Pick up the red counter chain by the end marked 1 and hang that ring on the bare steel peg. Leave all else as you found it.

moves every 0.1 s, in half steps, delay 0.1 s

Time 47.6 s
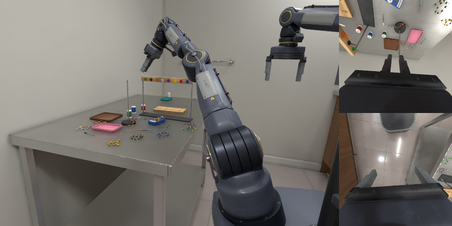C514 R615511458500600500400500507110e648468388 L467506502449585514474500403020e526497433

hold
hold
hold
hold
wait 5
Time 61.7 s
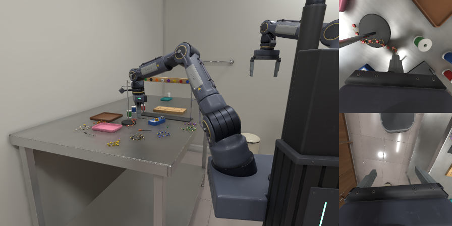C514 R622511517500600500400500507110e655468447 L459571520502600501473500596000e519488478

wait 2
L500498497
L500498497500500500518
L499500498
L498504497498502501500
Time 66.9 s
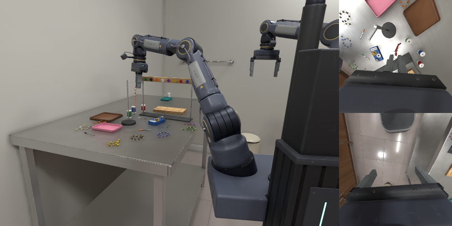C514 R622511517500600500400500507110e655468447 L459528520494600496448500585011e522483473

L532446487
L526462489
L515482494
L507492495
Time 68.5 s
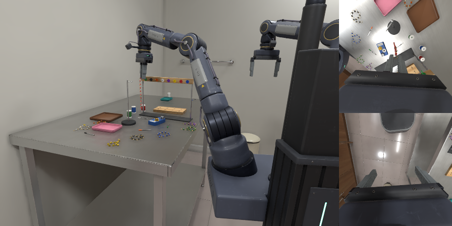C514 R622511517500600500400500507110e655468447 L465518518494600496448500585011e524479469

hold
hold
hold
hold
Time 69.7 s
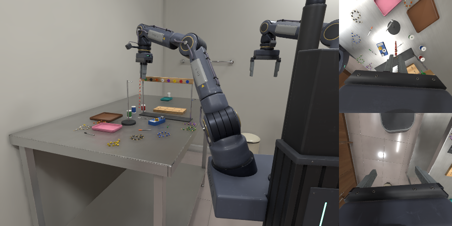C514 R622511517500600500400500507110e655468447 L465518518494600496448500585011e524479469

hold
hold
hold
hold
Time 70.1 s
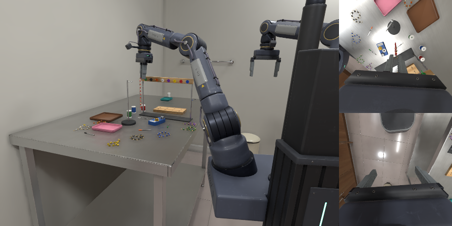C514 R622511517500600500400500507110e655468447 L465518518494600496448500585011e524479469

hold
hold
hold
hold
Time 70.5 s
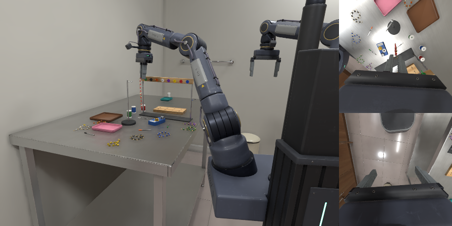C514 R622511517500600500400500507110e655468447 L465518518494600496448500585011e524479469

hold
hold
hold
hold
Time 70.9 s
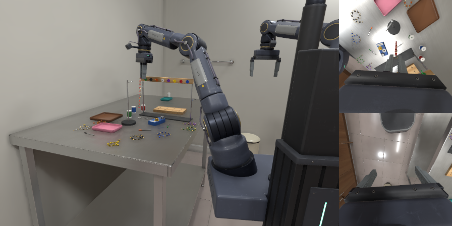C514 R622511517500600500400500507110e655468447 L465518518494600496448500585011e524479469

hold
hold
hold
L501498494501484509500
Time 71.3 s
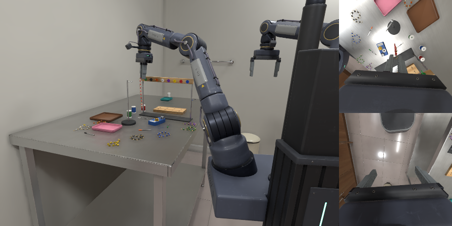C514 R622511517500600500400500507110e655468447 L465518518494600496448500585011e524479469

L503498490504466517500
L505496487509452523500e547474479
L504496485511444526500
L503494483514440530500
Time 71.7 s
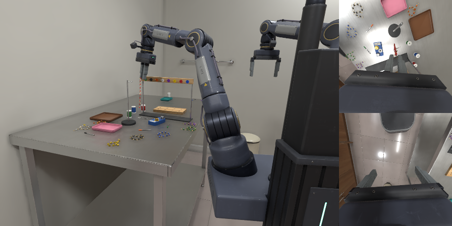C514 R622511517500600500400500507110e655469447 L465518516480598498424486564011e533474464

L502496482516440530500
L502496482521440529500
L501496480522442528500e560488487
L501496480525444529500
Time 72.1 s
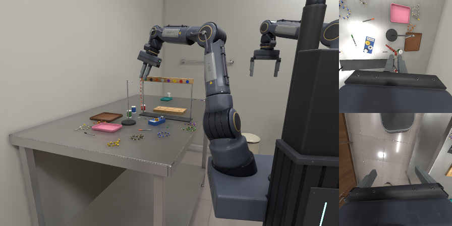C514 R622511517500600500400500507110e655469447 L465517513462593498411464528011e541471459

L500496483528444529500
L499496481532446528500
L497498482535446529500
L496498481537450528500e572522529
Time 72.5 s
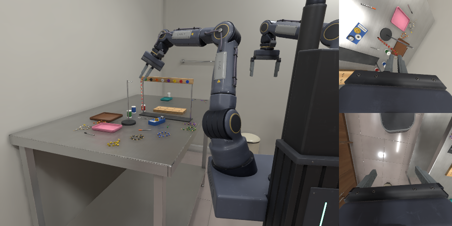C514 R622511517500600500400500507110e655469447 L464517509442581499421443476011e559471460

L494500482538452529500e573530534
L493500483542454529500e569534535
L493500483544456528500
L491500484547458528500
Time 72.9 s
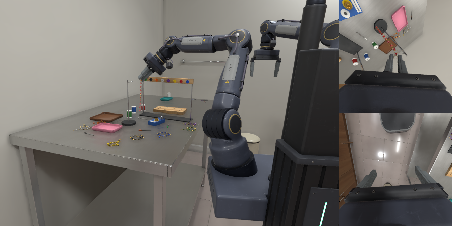C514 R622511517500600500400500507110e655469447 L463517506428570499445443439011e570476465

L490502485548460530500
L489502488550464528500
L490502490551468527500
L493500490554470528500
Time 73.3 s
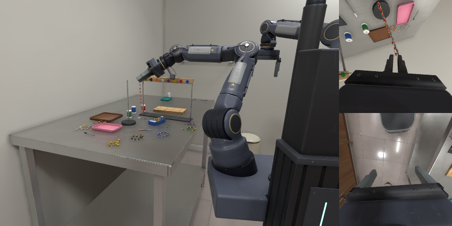C514 R622511517500600500400500507110e655468447 L460518504415553500477463410011e582486474

L494500492553472526500
L495500493545478522500
L497500495534486517500
L499500496519494509500
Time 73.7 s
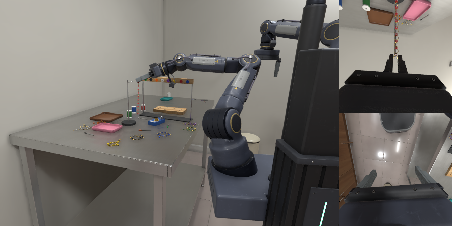C514 R622511517500600500400500507110e655468447 L459518503407537500499498400011e590500484

L500500497
hold
hold
hold
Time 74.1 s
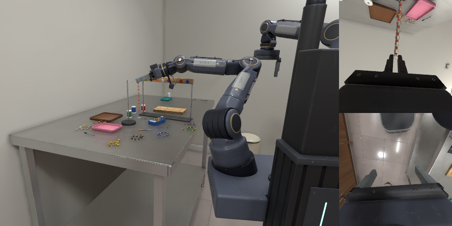C514 R622511517500600500400500507110e655468447 L459518502407536500500500400011e590501484

hold
L499500498
hold
hold
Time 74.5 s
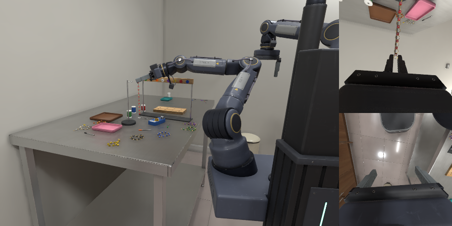C514 R622511517500600500400500507110e655468447 L459519503407536500500500400011e590501484

hold
hold
hold
L494498499
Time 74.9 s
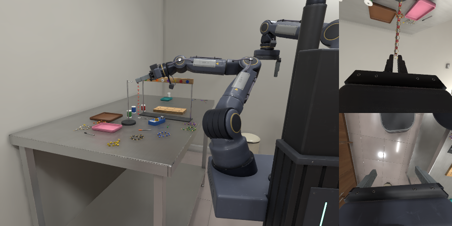C514 R622511517500600500400500507110e655468447 L459519503407536500500500400011e590501484

L486500498
L480500497
L479500498
L479502498
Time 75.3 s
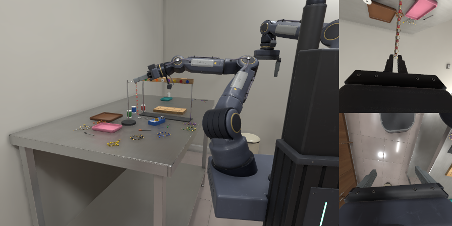C514 R622511517500600500400500507110e655468447 L455519503407536500500500400011e586500485

L482502498
L482502498
L483502497
L484504499
